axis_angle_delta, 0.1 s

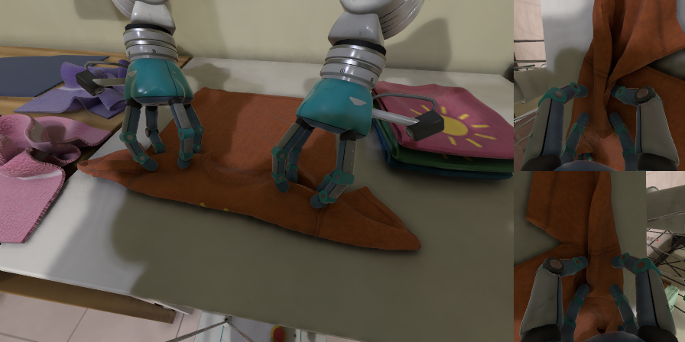R 315 -27 30, -51 20 -84, -29 88 38, 46, tips 0 -30 123, 30 0 123, 0 30 123, -30 0 123. L 339 168 30, -52 -14 -84, 39 84 -38, 45, tips 0 29 123, 29 0 123, 0 -29 123, -30 0 123. Base. Head 9 49. Camera 155 12 233, 65 10 -75, 15 -99 0

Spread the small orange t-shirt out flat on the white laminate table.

right position: 0.0 0.0 0.0; gripper: 3.8; thumb: 0.0 0.4 0.0; index: -0.4 0.0 0.0; middle: 0.0 -0.4 0.0; ring: 0.4 0.0 0.0
left gripper: 3.5; thumb: 0.0 -0.5 0.0; index: -0.4 0.0 0.0; middle: 0.0 0.5 0.0; ring: 0.4 0.0 0.0
base: 0.0 0.0 0.0
